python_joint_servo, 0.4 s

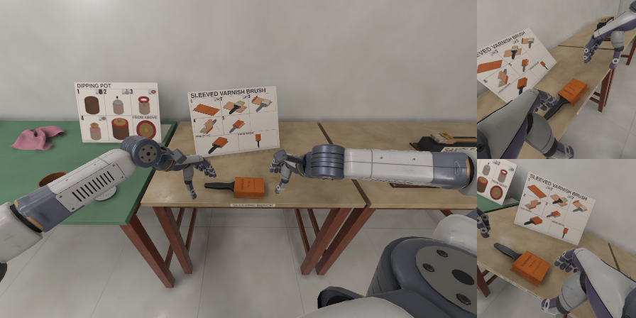R joints 77 96 -91 137 40 -55 91, 438 -365 133, 20 23 -95, 88 -47 7, 70, tips 15 4 125, 21 89 126, 4 89 125, -12 90 122, -28 91 108. L joints 78 10 -83 77 91 -53 11, 539 -151 131, -28 -19 -94, -53 85 -1, 88, tips 15 4 124, 21 -99 126, 4 -98 126, -13 -99 122, -28 -99 105. Torso joints 665. Camera 123 -42 586, 66 -38 -64, -50 -87 0
right.servo_j([1.340, 1.684, -1.588, 2.388, 0.699, -0.955, 1.595])
right.gripper.move(0.070)
right.move_thumb(0.015, 0.004, 0.125)
right.move_index(0.021, 0.089, 0.126)
right.move_middle(0.004, 0.089, 0.125)
right.move_ring(-0.012, 0.090, 0.122)
right.move_little(-0.028, 0.091, 0.108)
left.servo_j([1.365, 0.178, -1.440, 1.345, 1.583, -0.919, 0.183])
left.gripper.move(0.088)
left.move_thumb(0.015, 0.004, 0.124)
left.move_index(0.021, -0.099, 0.126)
left.move_middle(0.004, -0.098, 0.126)
left.move_ring(-0.013, -0.099, 0.122)
left.move_little(-0.028, -0.099, 0.105)
torso.move(0.665)

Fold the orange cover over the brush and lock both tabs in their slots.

right.servo_j([1.340, 1.688, -1.586, 2.395, 0.699, -0.959, 1.596])
right.move_thumb(0.015, 0.005, 0.125)
right.move_middle(0.004, 0.090, 0.125)
right.move_ring(-0.012, 0.091, 0.121)
left.servo_j([1.365, 0.177, -1.440, 1.344, 1.581, -0.918, 0.183])
left.move_index(0.021, -0.098, 0.126)
left.move_little(-0.028, -0.098, 0.105)
